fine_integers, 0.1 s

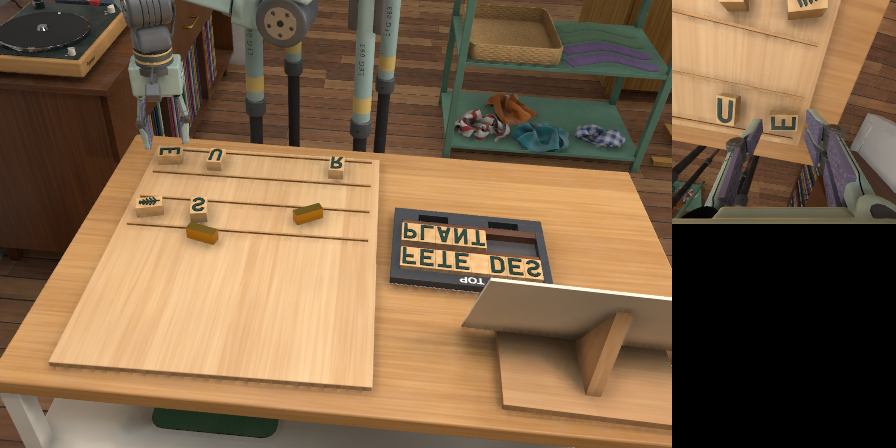R 569 -102 75, -1 0 -100, 45 -89 0, 54. Base. Camera 1446 511 728, -73 -23 -64, -33 94 3
56861,-10231,7523,30564,7247,-111,5424,0,0,0

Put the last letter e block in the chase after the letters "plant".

56775,-10179,6823,30595,7113,-111,5421,-1,0,0
